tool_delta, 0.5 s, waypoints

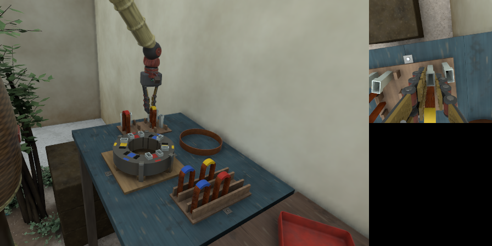R -129 424 1044, 0 100 0, 88 0 48, 15. Base. Camera 509, 4 42 91, 99 -10 0

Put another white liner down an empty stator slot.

R489498392500500496495 B500500500
